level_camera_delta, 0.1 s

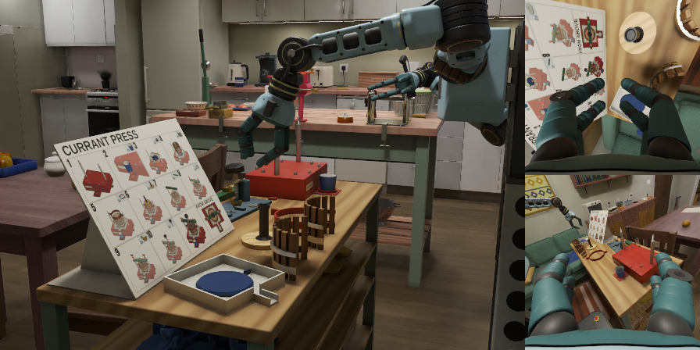R 408 123 1855, -77 19 -60, -57 22 79, 112, tips 19 -66 131, 19 66 131, -19 66 131, -19 -66 131. L -14 210 1142, -37 92 8, 87 38 -33, 21, tips 19 19 131, 19 -18 131, -19 -18 131, -19 19 131. Base. Camera 424, 0 21 98, 100 0 0

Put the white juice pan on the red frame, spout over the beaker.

R500500500r500500500 L512517427497515492501t500500500i500499500m500499500r500500500 B500500500
